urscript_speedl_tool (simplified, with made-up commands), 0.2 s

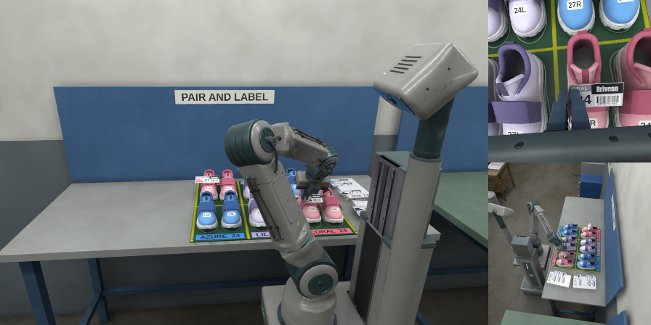R 226 495 1014, -11 86 51, 99 7 10, 4. Base. Camera 585, 0 34 94, 100 -1 0

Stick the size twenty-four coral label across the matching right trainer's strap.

speedl(in_tool([-0.001, 0.000, 0.005, 0.00, 0.00, 0.00]), a=5)
rq_move(239)
set_base([0.000, 0.000, 0.00])
